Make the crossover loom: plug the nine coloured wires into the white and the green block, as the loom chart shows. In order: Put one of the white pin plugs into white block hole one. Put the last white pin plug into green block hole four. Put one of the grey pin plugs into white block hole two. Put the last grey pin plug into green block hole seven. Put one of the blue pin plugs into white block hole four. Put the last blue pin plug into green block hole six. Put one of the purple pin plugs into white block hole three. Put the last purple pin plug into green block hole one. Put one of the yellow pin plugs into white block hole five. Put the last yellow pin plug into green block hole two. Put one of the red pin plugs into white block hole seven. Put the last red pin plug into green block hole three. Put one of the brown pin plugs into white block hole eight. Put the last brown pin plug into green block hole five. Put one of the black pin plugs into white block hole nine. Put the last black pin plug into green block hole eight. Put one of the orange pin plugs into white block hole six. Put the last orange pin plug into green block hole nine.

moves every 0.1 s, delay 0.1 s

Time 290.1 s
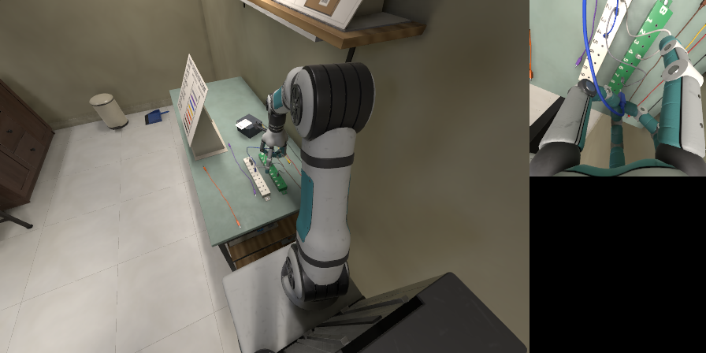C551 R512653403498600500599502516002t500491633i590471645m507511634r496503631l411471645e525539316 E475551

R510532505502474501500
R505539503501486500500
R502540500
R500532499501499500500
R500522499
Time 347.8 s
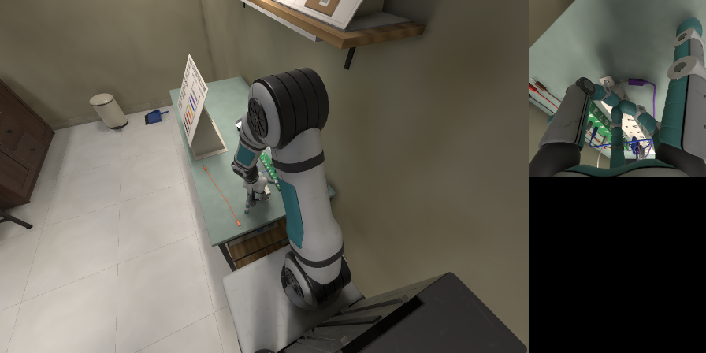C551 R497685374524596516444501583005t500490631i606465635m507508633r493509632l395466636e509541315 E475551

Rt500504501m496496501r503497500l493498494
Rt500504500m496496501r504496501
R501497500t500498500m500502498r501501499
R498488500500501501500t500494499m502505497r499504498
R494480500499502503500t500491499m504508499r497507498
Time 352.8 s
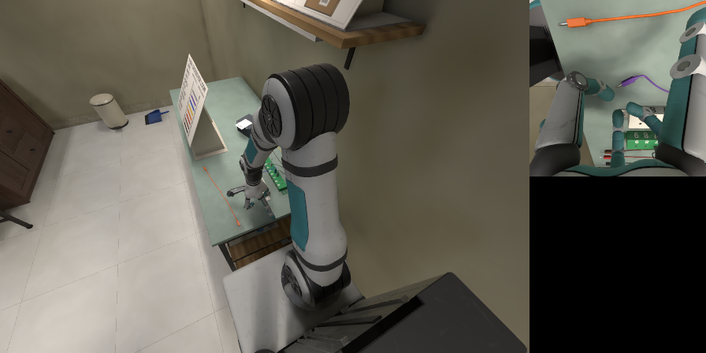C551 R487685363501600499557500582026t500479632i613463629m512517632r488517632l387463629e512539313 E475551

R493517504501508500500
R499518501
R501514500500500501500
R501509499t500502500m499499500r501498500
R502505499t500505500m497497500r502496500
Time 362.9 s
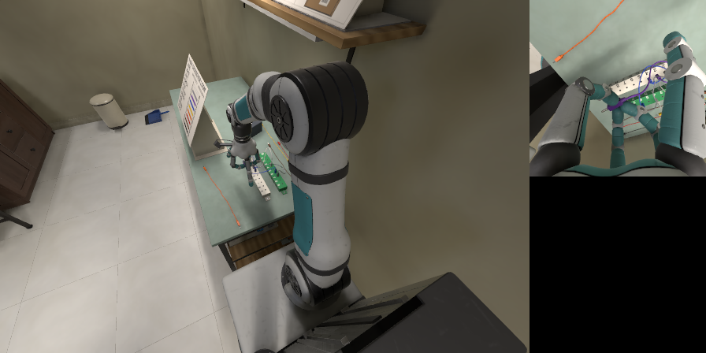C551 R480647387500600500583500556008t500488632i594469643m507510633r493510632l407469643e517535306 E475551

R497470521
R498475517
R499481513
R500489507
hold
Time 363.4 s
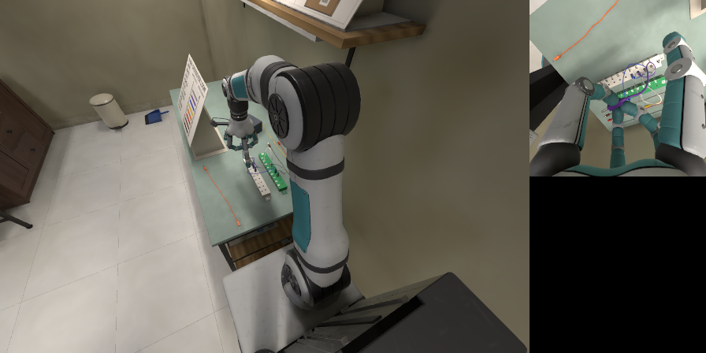C551 R478634397500600500583500556008t500488632i593469643m507510633r493510632l407469643e516536309 E475551

hold
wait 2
R500493505
R499486511
R500483514
R500482514
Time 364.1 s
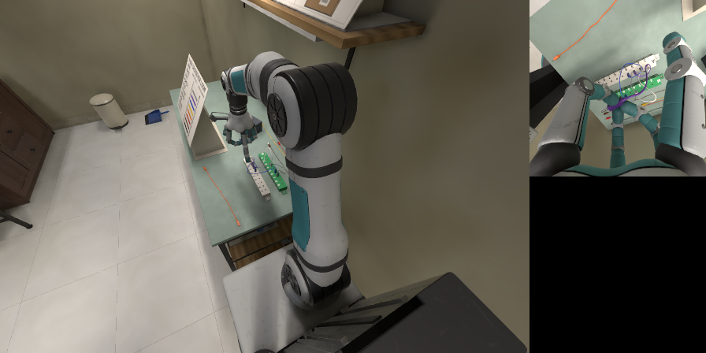C551 R477630400500600500583500556008t500488632i593469643m507510633r493510632l407469643e516537311 E475551

R500482514
R500483513
R500485512
R500487510
R501493505
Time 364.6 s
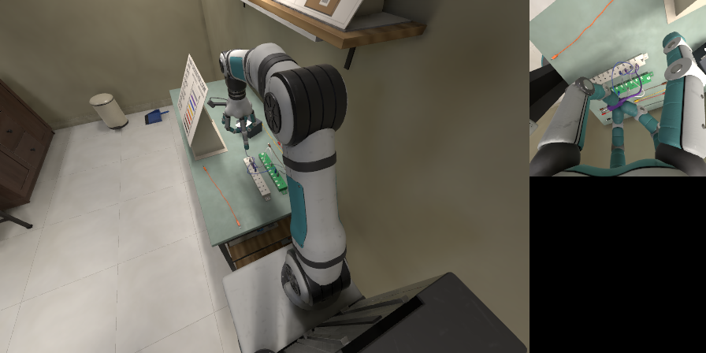C551 R477621408500600500583500556008t500488632i593469643m507510633r493510632l407469643e515540315 E475551

hold
hold
R503501487500503500500m498496497
R504504473500506500500
R506506463500508500500
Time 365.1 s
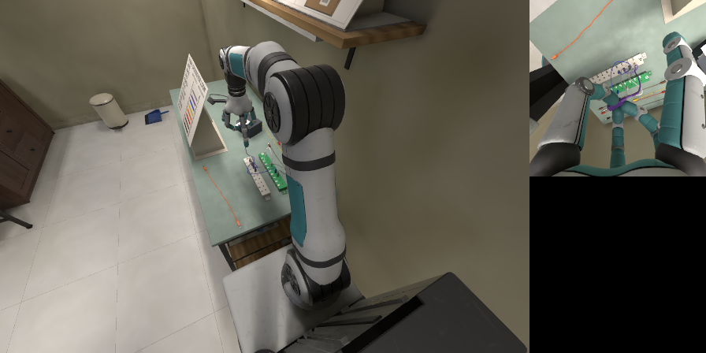C551 R477621405500600500584500554008t500488632i593469643m507510633r493510632l407469643e516537310 E475551

R506509459500509500500
R506514458500510500500
R505517460500510500500
R505519464499508500500
R504519469499507500500
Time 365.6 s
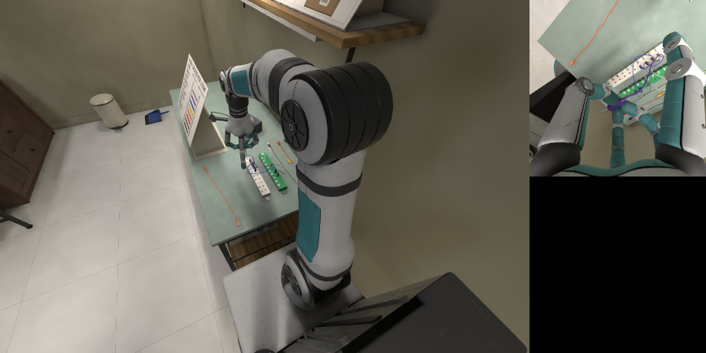C551 R480628383500600501593500538008t500488632i593469643m507510633r493510632l407469643e521532295 E475551

R503515478500505500500
R502512484500503500500
R502518480500503500500
R502527474499503500500
R502532473
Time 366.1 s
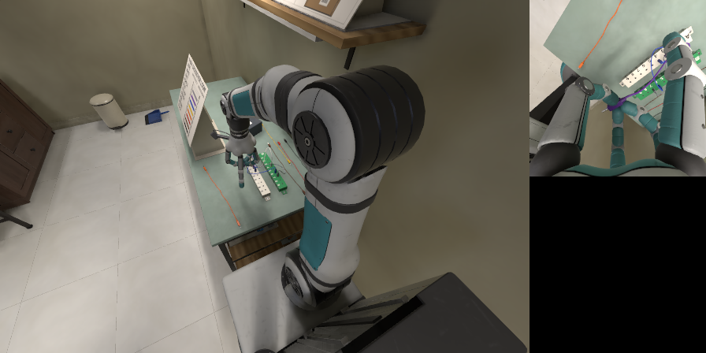C551 R480639370500600500595499530008t500488632i593469643m507510633r493510632l407469643e523531290 E475551

R502535475500499501500
R502537478500496501500
R501538481500492500500
R501538485500484500500
R502536489500476500500
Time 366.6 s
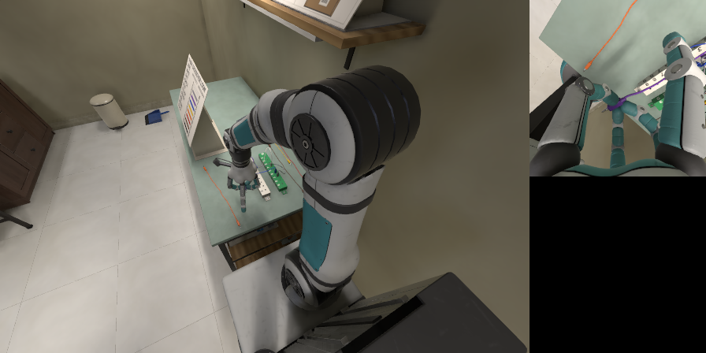C551 R480660358500600500592500539008t500488632i593469643m507510633r493510632l407469643e520531293 E475551

R503526498500467501500
R503516506500459501500
R503510510500456501500
R504509510500456500500
R504508509501456500500
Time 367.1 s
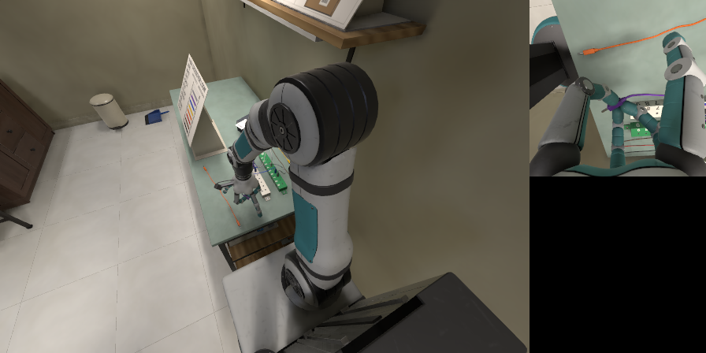C551 R482672360500600500544501590008t500488632i593469643m507510633r493510632l407469643e516534302 E475551

R504509509501456501500
R506508510500460503500
R509508511499465505500
R511510510499469507500
R512513509497474509500
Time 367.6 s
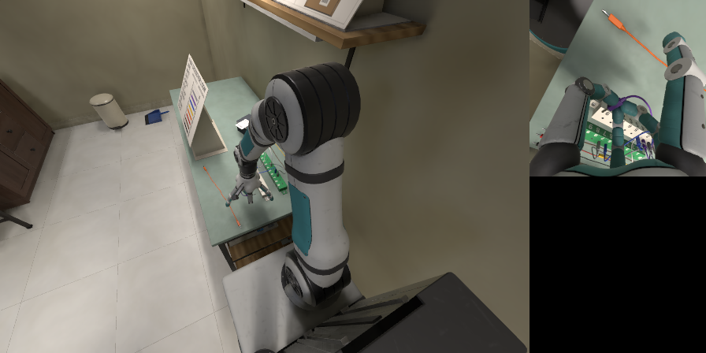C551 R484677365495600498470500595008t500488632i593469643m507510633r493510632l407469643e516537309 E475551

R513514510495478510500
R510515508497485508500
R505517503499493503500
R502512499
R501505499500499500500
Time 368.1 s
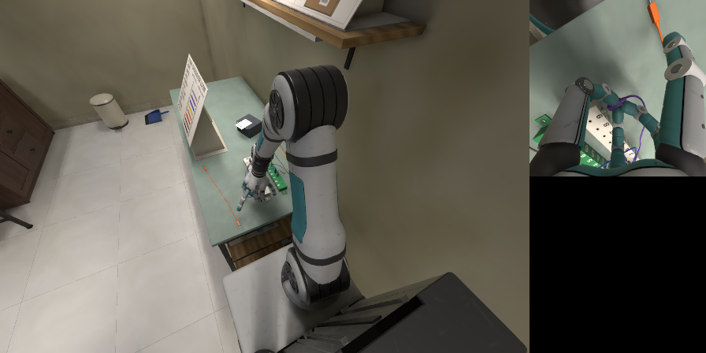C551 R488686369484598489444500583008t500488632i593469643m507510633r493510632l407469643e516541319 E475551

R501500499
Rm497496496r502498499
hold
hold
R498499505
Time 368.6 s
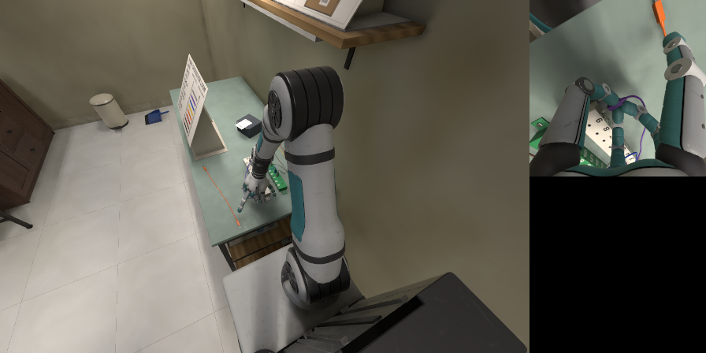C551 R488686369484598489444500583008t500488632i593469643m507510632r493510633l407469643e516542320 E475551

R496499510
R495500512
R495499512
R496499511
R497499509
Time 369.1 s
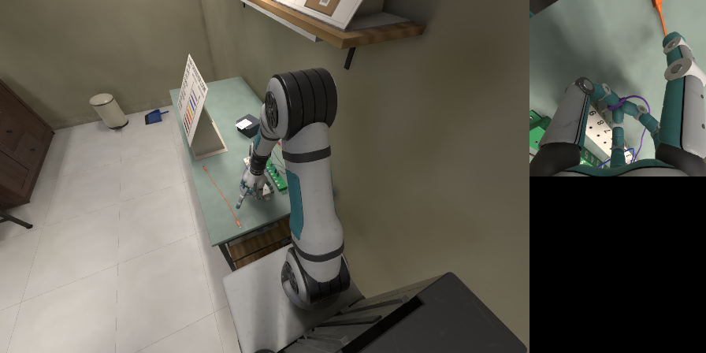C551 R486687374485598489444500583008t500488632i593469643m507510632r493510633l407469643e515544323 E475551

R498499506
hold
hold
hold
R502504501t500502499i501500500m498497497l499500500
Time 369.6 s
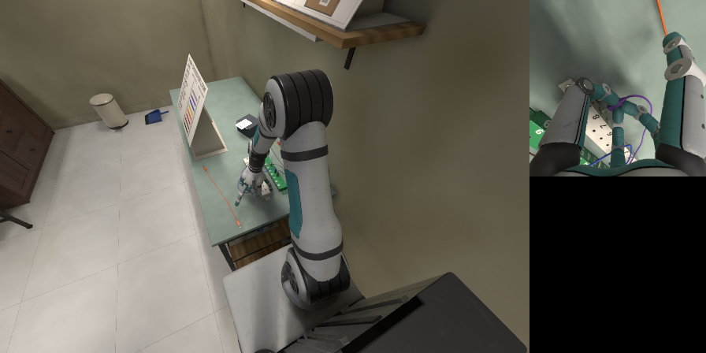C551 R485687377484598489444500583008t500488632i593469643m507510632r493510633l407469643e515545324 E475551

R503509503i503499499l497499499
R504507504i504499498r501498499l496499498
R505503503t500501500i505499497m498497498l496500497
R505501502501500499500i505499497m498498498l494500496
R505498501503500497500i504498497r501499499l494500496
